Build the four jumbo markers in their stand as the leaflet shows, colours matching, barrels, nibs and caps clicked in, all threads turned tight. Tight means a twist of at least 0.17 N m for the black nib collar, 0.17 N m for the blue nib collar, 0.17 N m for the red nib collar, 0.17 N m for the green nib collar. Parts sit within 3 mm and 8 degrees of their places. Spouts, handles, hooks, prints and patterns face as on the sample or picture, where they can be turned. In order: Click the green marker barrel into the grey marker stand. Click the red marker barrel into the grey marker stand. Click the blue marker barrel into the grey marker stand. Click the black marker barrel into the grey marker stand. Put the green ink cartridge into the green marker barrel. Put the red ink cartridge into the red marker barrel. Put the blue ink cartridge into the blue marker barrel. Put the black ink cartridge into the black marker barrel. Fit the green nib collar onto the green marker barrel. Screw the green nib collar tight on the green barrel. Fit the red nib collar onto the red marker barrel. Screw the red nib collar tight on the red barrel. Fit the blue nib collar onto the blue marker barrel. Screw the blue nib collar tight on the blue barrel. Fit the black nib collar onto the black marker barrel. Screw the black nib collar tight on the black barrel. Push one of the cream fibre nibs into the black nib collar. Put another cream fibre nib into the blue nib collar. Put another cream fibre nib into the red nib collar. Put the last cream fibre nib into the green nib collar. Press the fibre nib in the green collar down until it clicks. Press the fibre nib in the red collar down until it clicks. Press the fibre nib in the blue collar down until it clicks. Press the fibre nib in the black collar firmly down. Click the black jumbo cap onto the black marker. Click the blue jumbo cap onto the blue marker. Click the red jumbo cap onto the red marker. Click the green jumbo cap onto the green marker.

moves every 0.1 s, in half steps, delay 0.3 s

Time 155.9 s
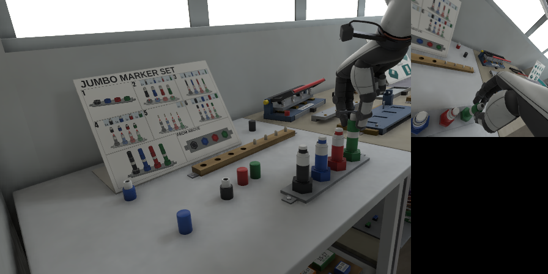C518 R584552410501600501498499600015t514549675i533583676m508587678r486561579l469559572e637466288

R503500500t507511498i499496499m500494498
R501500498t500499500i500501500m500500501
Rt500499500m499501500
R503502500t501498500i500502500
Rt502498500i499503500m500501499
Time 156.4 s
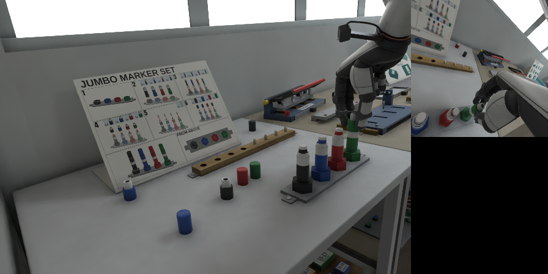C518 R584552410501600501498499600016t513548675i534584677m509588678r486561579l469559572e637466288

Rt502494500i499506500m500504499r500499501l500499501
Rt505494501i500508501m501505500r500498506l501497504
Rt505496501i500509501m501503500r500498505l501497508
R500498500t505496501m501502500r500498509l500499506
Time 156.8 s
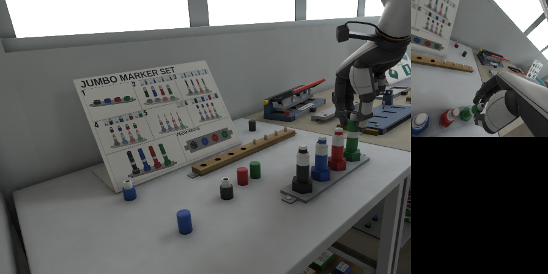C518 R584552410501600500499500600021t513546675i534586677m508590678r486561579l469559572e636466288

R500488500t503494500i500505500m500504500l501500503
R500474500t502495500i501502500r500499507l501500502
R500456500r500500503l501500502
R496444505r500500503l500500502
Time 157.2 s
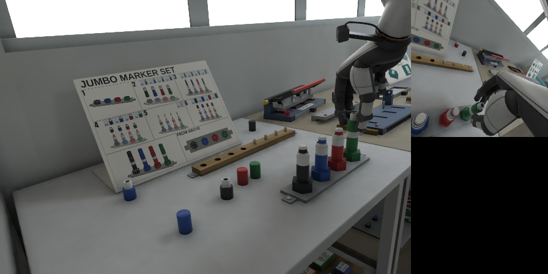C518 R584552410501600500500500600035t520539676i533597678m509595677r486558588l469556580e636466288

R476452532502496501500l500500503
R451476561502492501500
R434496581502490501500l501499502
R428506589504488501500
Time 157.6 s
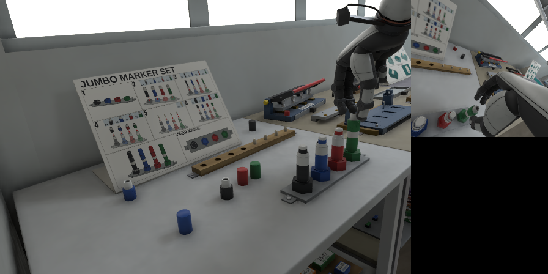C518 R583542412501600501499499600042t521535676i534598677m509598678r486557593l469556582e636465290

R427512590504484501500
R427516590506484502500
R428516589508484503500
R428516589509482504500
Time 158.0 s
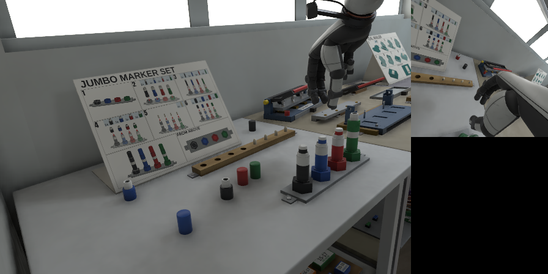C518 R569541429501600502491499600042t521535676i534598677m509598678r486557594l470555585e625463310

R430516590509480504500
R431516588509480504500
R431514588509482504500
R431514588508482506500
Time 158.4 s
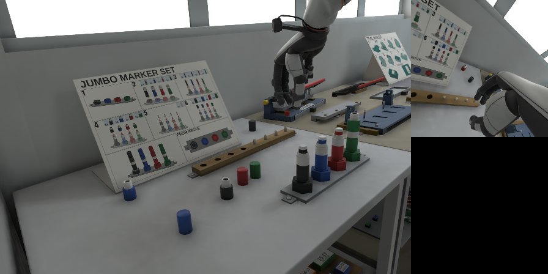C518 R552545449501600505477495597042t521535676i534598677m509598678r486557594l470555585e614466329

R430516590508482506500
R430516590506484505500
R431514588506486505500
R431516588508486506500
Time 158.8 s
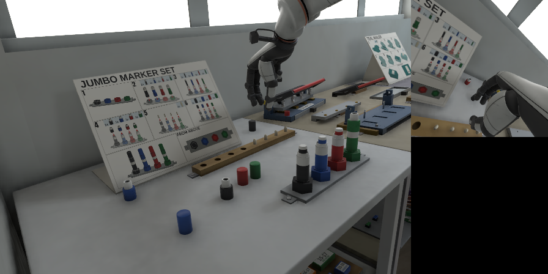C518 R536549469498600508463492593042t521535676i534598677m509598678r486557594l470555585e604476348

R441520578506488505500
R449520567506492505500
R463516549506496505500
R477514530505498504500
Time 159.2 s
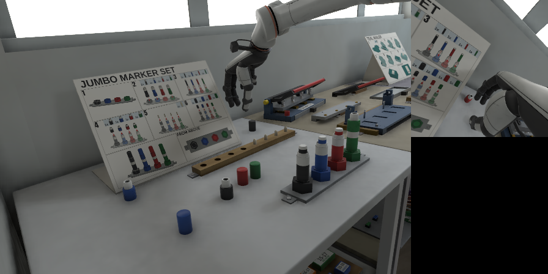C518 R523552486496599510454489588042t521535676i534598677m509598678r486557594l470555585e596489363

R492508514
R499502504
hold
hold
